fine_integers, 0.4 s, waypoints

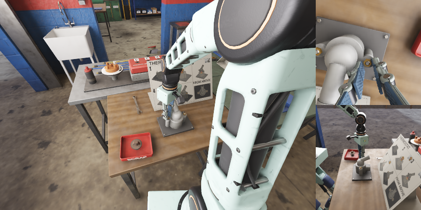R 429 76 957, -1 0 -100, -69 72 0, 19. Base. Camera 1 134 1459, 71 -1 -71, -2 -100 0
42897,7593,95745,11721,-29081,9,1944,0,0,0

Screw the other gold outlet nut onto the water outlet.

42716,7610,95746,14663,-27714,82,2140,0,5,1
